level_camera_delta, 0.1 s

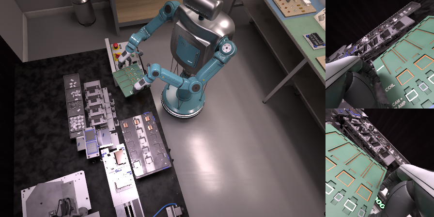R -194 1276 965, 4 100 -5, -88 1 -47, 36, tips 9 12 124, 13 83 125, 6 43 73. L -81 1277 768, -3 100 6, 85 -1 52, 34, tips 10 -14 124, 13 -82 125, 6 -44 73. Base. Camera 1634, 5 89 44, 100 -6 0

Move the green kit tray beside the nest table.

R503498495499499500501t506499501i502500500m500500500 L497497508501502501504t505502501i502499500m500500500 B525543484
